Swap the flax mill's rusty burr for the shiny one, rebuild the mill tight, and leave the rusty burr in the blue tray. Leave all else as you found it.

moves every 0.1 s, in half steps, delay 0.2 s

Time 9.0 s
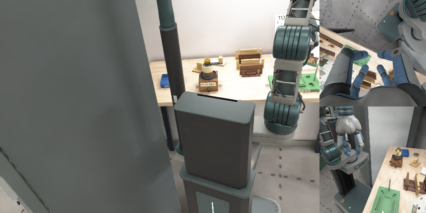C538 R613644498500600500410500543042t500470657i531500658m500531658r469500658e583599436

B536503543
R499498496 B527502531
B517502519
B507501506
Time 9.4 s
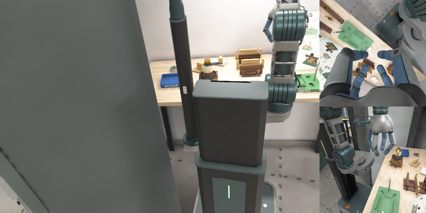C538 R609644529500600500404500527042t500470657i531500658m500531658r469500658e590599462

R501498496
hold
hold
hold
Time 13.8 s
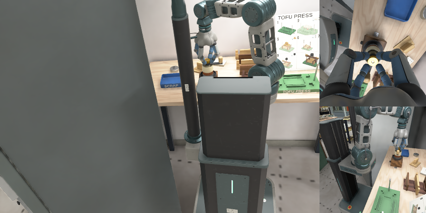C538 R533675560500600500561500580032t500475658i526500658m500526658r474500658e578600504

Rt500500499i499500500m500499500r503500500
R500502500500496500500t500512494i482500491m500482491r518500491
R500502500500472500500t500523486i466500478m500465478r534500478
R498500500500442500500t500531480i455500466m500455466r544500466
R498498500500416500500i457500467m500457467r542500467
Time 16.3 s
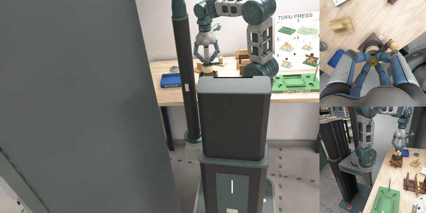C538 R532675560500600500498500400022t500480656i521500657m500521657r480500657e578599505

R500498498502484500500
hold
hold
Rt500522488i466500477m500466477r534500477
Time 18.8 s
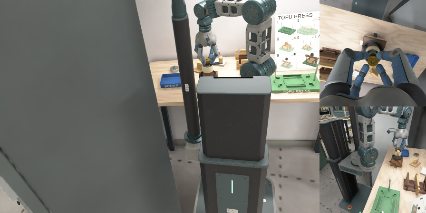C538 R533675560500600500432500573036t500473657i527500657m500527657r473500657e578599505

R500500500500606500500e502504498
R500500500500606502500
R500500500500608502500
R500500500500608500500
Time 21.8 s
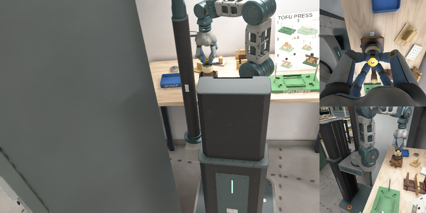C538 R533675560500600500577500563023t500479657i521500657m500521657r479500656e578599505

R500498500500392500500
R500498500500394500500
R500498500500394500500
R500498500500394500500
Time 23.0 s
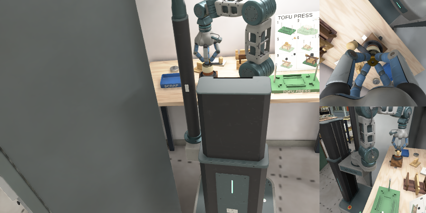C538 R533675560500600499400500509023t500479657i521500657m500521657r479500656e578599505

R500498500502392500500
R500498500500392500500
R500498500500394500500
R500498500500394500500
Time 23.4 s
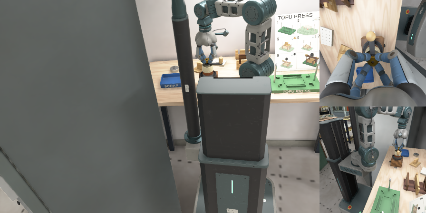C538 R533675560500600500424500436023t500479657i521500657m500521657r479500656e578599505

R500498500500392500500
R500498500500394500500
R500498500502408500500
R500498500502428500500
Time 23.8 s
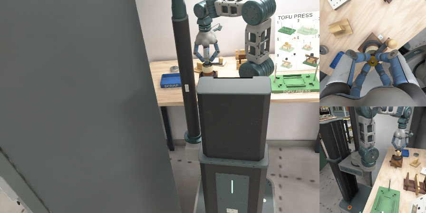C538 R533675560500600499492499400023t500479657i521500657m500521657r479500656e578599505

R500498500500458500500
hold
R500498500500498500500t500516492i475500486m500475486r524500487
Rt500513494i480500489m500480489r519500490
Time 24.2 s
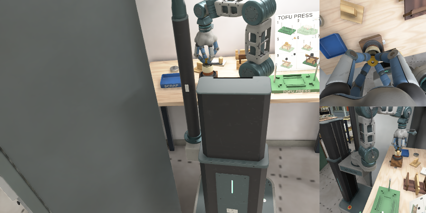C538 R533675560500600500535500406023t500479657i521500657m500521657r479500656e578599505

Rt500510496i484500493m500485493r514500493
Rt500503499i495500498m500495498r505500498
Rt500499500i501500500m500501500r499500500
Rt500497500i503500500m500503500r497500500
R500500500500504500500t500496499i504500499m500504499r496500499
R500500500500528500500
R500500500500556500500t500498500i502500500m500502500r498500500
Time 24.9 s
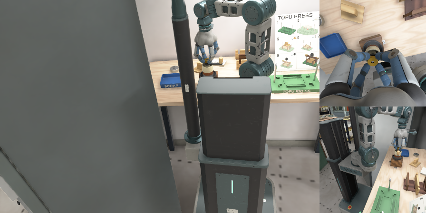C538 R533675560500600500535500406029t500476657i524500657m500524657r476500657e578599505

R500500500500582500500t500499501i502500501r499500501
R500500500500598500500t500499501m500501501r499500501
R500500500500606500500r499500501
R500500500500608500500t500499500m500501500
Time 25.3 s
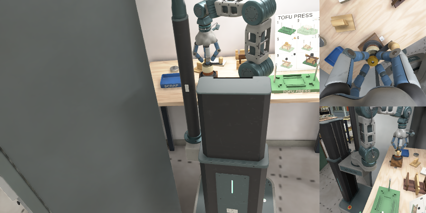C538 R533675560500600500489500401034t500473657i527500657m500526657r473500657e578599505

R500500500500608500500
R500500500500606500500
R500500500500606500500
R500500500500606500500
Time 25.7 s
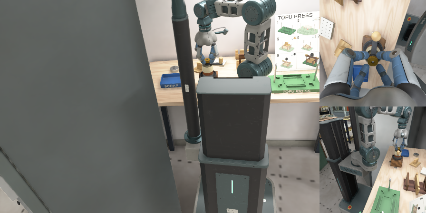C538 R533675560500600500421500438036t500472657i527500658m500527657r472500657e578599505

R500500500500606502500
R500500498500606502500
R500500498498608500500
R500500500498608500500e503500507
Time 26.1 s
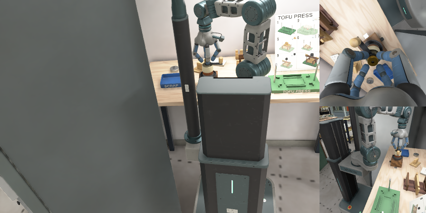C538 R532675560500600501401500511036t500472657i527500658m500528657r472500658e578599505

R500500502500606500500
R502500498500606500500
R498498502500606502500
R500500502500606502500
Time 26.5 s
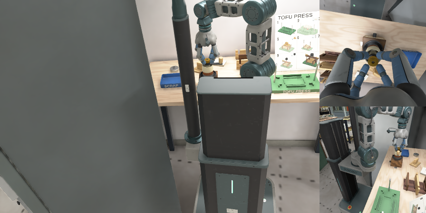C538 R533675560500600500438500579036t500472657i527500658m500528657r472500658e578599505

R502500498500608500500
R500500498500608500500
R500500500500606500500
R502500500500606500500
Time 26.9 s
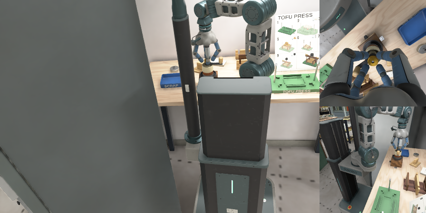C538 R532675560500600500513500599036t500472657i527500658m500528657r472500658e578599505

R500500500500606500500
R498500500500608500500
R500500500500608500500
R502500500500606500500
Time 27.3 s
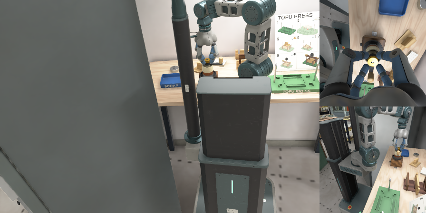C538 R532675560500600500579500561036t500472657i527500658m500528657r472500658e578599505

R500500500500606500500
R500500500500604500500
R500500500500592500500
R500500500500574500500
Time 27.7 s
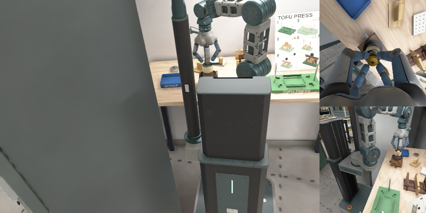C538 R533675560500600500599500487036t500472657i527500658m500528657r472500658e578599505

R500500500500542500500
hold
hold
hold
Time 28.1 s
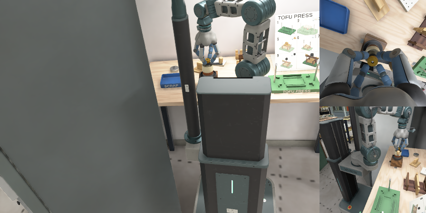C538 R533675560500600500584500446036t500472657i527500658m500528657r472500658e578599505

R500498500t500505500i494500500m500496500r505500500
R500498500500496500500
R500500500500472500500t500505500i494500500r505500500
R500500500500442500500t500505500i497500500m500496501r505500500
R500500500500418500500t500500499i499500500m500496501r501500500
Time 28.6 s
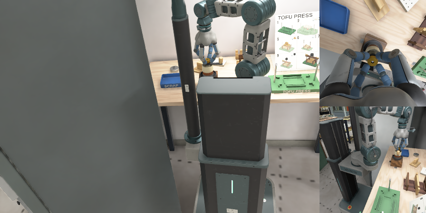C538 R533675560500600500585500447030t500476658i524500658m500525657r476500658e578599505

R500500498500402500500t500499499i500500499m500498500r500500499
R500500498500394500500t500508496i487500494m500489494r512500494
R500500500500394500500t500516493i475500487m500479488r523500488
R500498500500394500500t500521490i467500481m500472483r530500483
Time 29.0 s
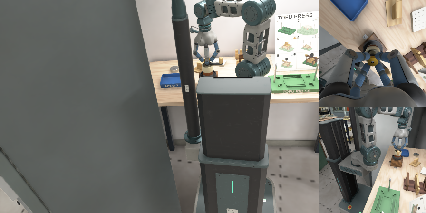C538 R533675560500600500600500500028t500477657i523500658m500523658r477500658e578599505

R500498500500392500500
R500498500500392500500
R500498500500394500500i469500482
R500498500500394500500
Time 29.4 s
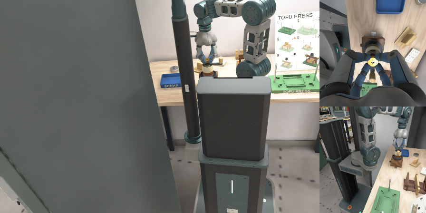C538 R533675560500600500571500571023t500479656i521500658m500521657r479500657e578599505

R500498500500392500500
R500498500500392500500
R500498500500394500500
R500498500500394500500
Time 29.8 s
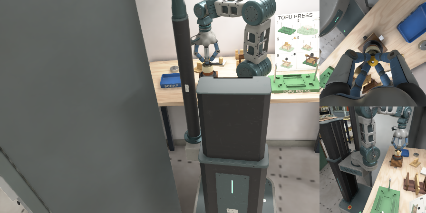C538 R533675560500600500500500600023t500479656i521500658m500521657r479500657e578599505

R500498500500394500500
R500498500500392500500
R500498500500392500500
R500498500500394500500
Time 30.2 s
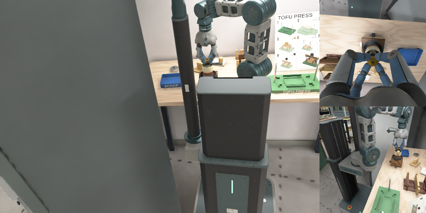C538 R533675560500600500429500571023t500479656i521500658m500521657r479500657e578599505

R500498500500394500500
R500498500500392500500t500518491m500472483
R500498500502392500500
R500498500502394500500
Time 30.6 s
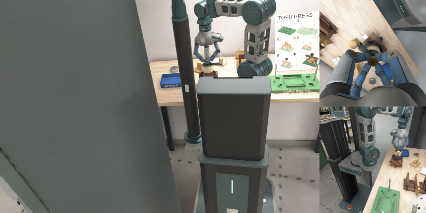C538 R533675560500600499400500499023t500479656i521500658m500521657r479500657e578599505

R500498500500394500500
R500498500500394500500
R500498498502394500500
R500498498502392500500
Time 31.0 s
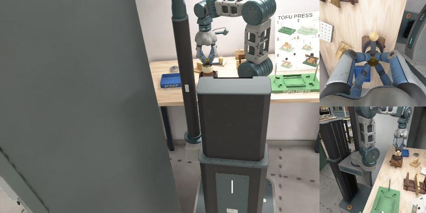C538 R533675560500600499430500429023t500479656i521500658m500521657r479500657e578599505

R500498500500394500500
R500498500500408500500
R500498500500428500500
R500498500500458500500
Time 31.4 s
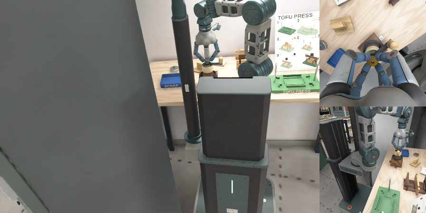C538 R532675560500600500501500400023t500479656i521500658m500521657r479500657e578599505

hold
Rt500516493i472499484m501475485r525499487
Rt500512495i477499488m501480489r520499490
Ri477499488m501480489r520499490
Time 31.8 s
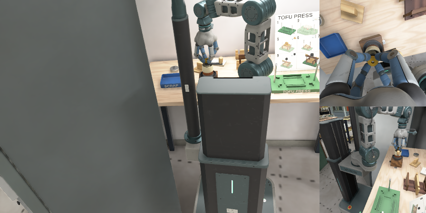C538 R532675560500600500535500406023t500479656i521500658m500521657r479500657e578599505

Ri477499488m501480489r520499490
Rt500507497i488499494m500489495r511500495
Rt500501500i499500500m500499500r501500500
Rt500498500i502500500m500502500r498500500
Rt500496500i504500500m500504500r496500500
R500500500500514500500t500496499i504500499m500504499r496500499
R500500500500542500500t500497500
R502500500500570500500t500498500i503500500r498500500
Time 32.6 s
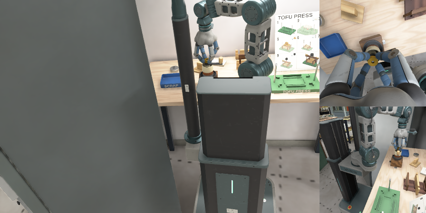C538 R532675560500600500533500406030t500476657i525500658m500525657r476500657e578599505

R502500500500592500500m500501500r498500500
R500500498500604500500i501500500
R498500498500606500500
R500500500500606500500
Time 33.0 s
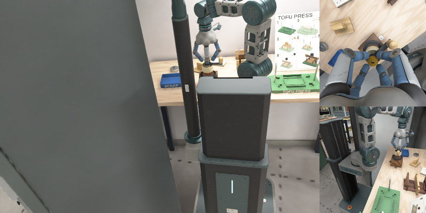C538 R533675560500600500479500402035t500473657i528500658m500527657r473500657e578599505

R500500502498608500500t500499501
R500500500498608500500
R500500500500606500500m500501501
R500500500500606500500
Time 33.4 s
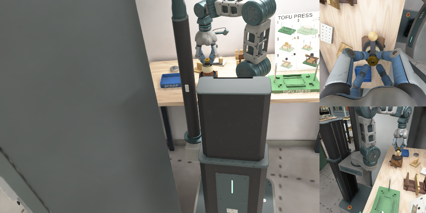C538 R533675560500600500416500446036t500472658i528500658m500527657r472500657e578599505

R500500500500606500500e505500505
R500500500500608500500
R503500496500608500500
R498500502500606502500
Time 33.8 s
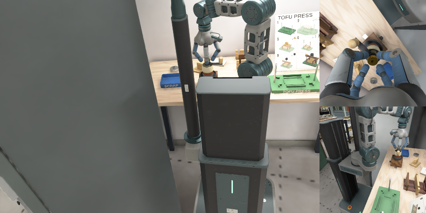C538 R532675560500600500402500522037t500472658i528500658m500528658r472500657e578599505

R500500502500606502500
R502500498500606500500
R500500498500606500500
R498500500500608500500
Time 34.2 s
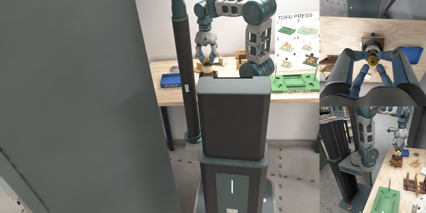C538 R533674560500600500447500585037t500472658i528500658m500528658r472500657e579599505

R500500500500608500500
R500500500500606502500
R500500500500606502500
R502500500500608500500
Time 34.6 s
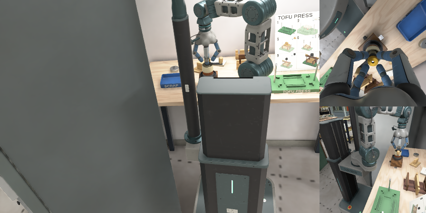C538 R532675560500600500523500597037t500472658i528500658m500528658r472500657e578599505

R502500500500608500500
R500500500500606500500
R500498500500606500500
R500500500500606500500
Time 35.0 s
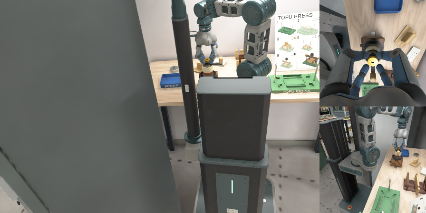C538 R533675560500600500585500552037t500472658i528500658m500528658r472500657e578599505

R500500500500608500500
R500500500500600500500
R500500500500584500500
R500500500500558500500
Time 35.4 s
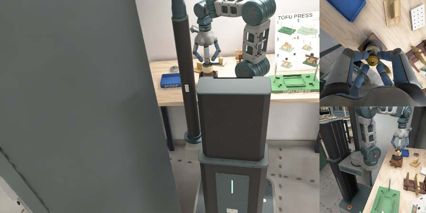C538 R533675560500600500597500477037t500472658i528500658m500528658r472500657e578599504

R500500500500526500500
R500500500500506500500
hold
hold
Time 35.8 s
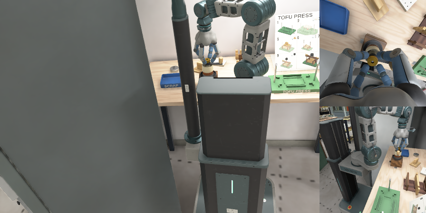C538 R533675560500600500583500445037t500472658i528500658m500528658r472500657e578599504

Rt500506500i495500500m500494500r504500501
R500500500500494500500
R500500500500470500500t500506500i495500500m500494500r504500501
R500500500500444500500t500502500i495500500m500494500r506500500
R500500500500418500500t500501499i495500500m500499499r506500499
R500500500500402500500t500506497i495500497m500494497r506500497
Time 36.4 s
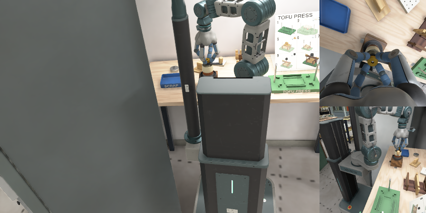C538 R533675560500600500588500453028t500477658i524500658m500524658r476500658e578599504

R500500500500394500500t500513494i484500492m500483491r516500492
R500498500500392500500t500520491i474500485m500472485r526500485
R500498500500392500500t500521489i471500482m500470482r529500482
R500498500500394500500
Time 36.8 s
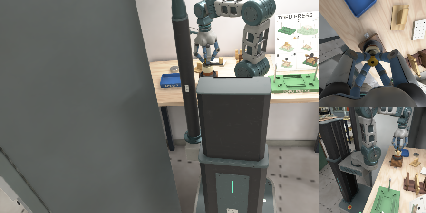C538 R533675560500600500598500518024t500479657i522500657m500522657r478500658e578599505

R500498500500394500500i472500483r528500483
R500496500500392500500
R500496500500392500500
R500498500500394500500
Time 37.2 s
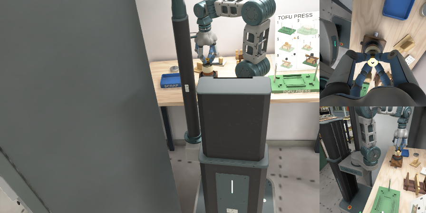C538 R532675560500600500556500583023t500479657i521500657m500521657r479500657e578599505

R500498500500394500500
R500496500500392500500
R500496500500392500500
R500496500500394500500
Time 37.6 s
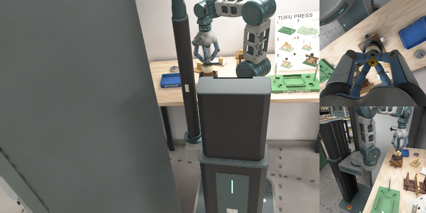C538 R533675560500600500481500598023t500479657i521500657m500521657r479500657e578599505

R500496500500394500500
R500496500500392500500
R500496500500392500500
R500496500500392500500
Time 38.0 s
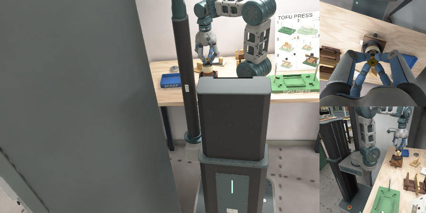C538 R533675560500600500417500556023t500479657i521500657m500521657r479500657e578599505

R500496500500394500500
R500496500502394500500
R500496500502392500500
R500496500500392500500
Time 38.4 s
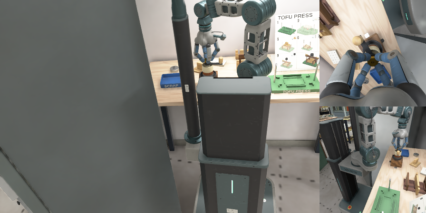C538 R533675560500600499402500480023t500479657i521500657m500521657r479500657e578599505

R500496500500394498500
R500496500500394500500
R500496500500392500500
R500496500500394500500
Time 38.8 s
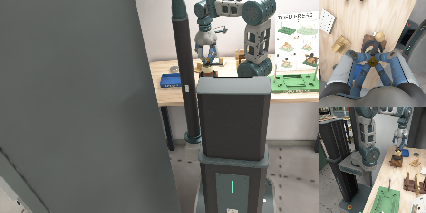C538 R533675560500600500445500416023t500480657i521500657m500521657r479500657e578599505

R500496500502408500500
R500496500502428500500
R500496500500458500500
hold
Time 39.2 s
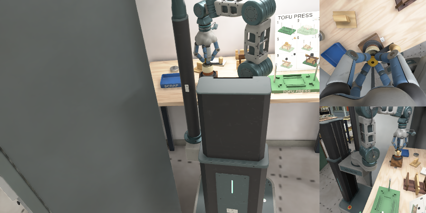C538 R533675560500600500517500401023t500480657i521500657m500521657r479500657e578599505

hold
hold
hold
hold
R500494500
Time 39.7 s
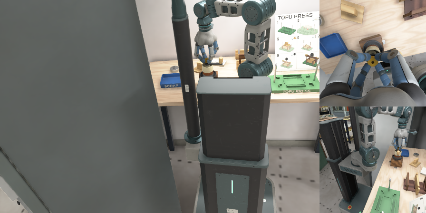C538 R533675560500600500535500406023t500480657i521500657m500521657r479500657e578599505

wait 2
Rt500510496i485500493m500484493r515500493
Rt500499500i501500500m500499500r501500500
Rt500498500i502500500m500502500r498500500
R500496500500504500500t500496499i504500499m500504499r496500499
R500498498500528500500t500495499i505500499m500505499r495500499
R500500498500556500500t500495500r495500500
R500500500500580500500r497500500
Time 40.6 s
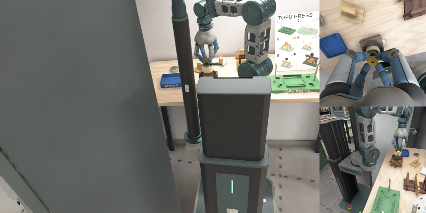C538 R532674560500600500534500406029t500477657i524500657m500524658r476500658e578599505

R500500500500596500500i501500500m500501500r499500500
R500502500500604500500i500500501
R500500500500606500500
R500500500500606500500
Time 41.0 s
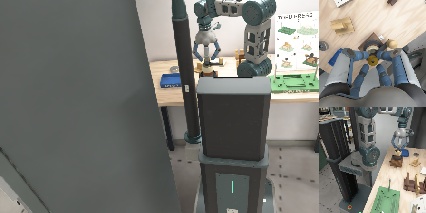C538 R532674560500600500480500402037t500472657i528500657m500528657r472500657e578599505

R500500500498604500500
R500500500498604500500
R500500500500606500500e506500503
R500500498500606500500
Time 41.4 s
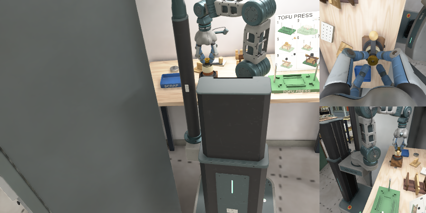C538 R532674560500600500417500444037t500472657i528500658m500528657r472500657e578599505

R503500496500606500500
R498500502500606500500
R500500502500604500500
R502500500500604502500
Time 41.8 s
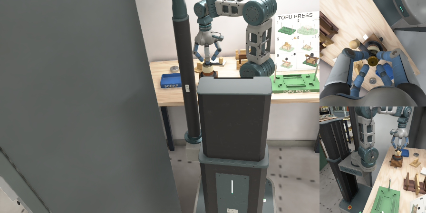C538 R533674560500600500402500519037t500472657i528500658m500528657r472500657e578599505

R500500500500606502500
R500500500500606500500
R500498500500606500500
R500500500500606500500
